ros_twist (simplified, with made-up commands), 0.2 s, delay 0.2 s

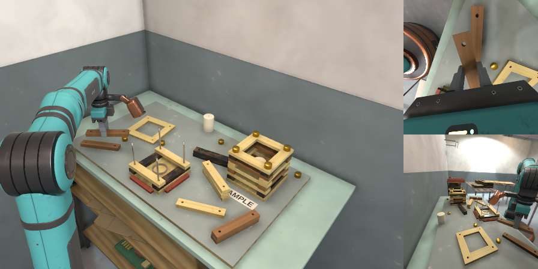R 469 535 108, 0 0 -100, 65 76 0, 28. Base. Camera 43 -439 789, 58 59 -57, 73 -69 2

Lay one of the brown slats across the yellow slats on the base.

twist: {linear: {x: 0.047, y: -0.157, z: 0.086}, angular: {x: -0.01, y: -0.01, z: 0.68}}
gripper: {position: 0.023}
cmd_vel: {linear: {x: 0.000, y: 0.000}, angular: {z: 0.00}}
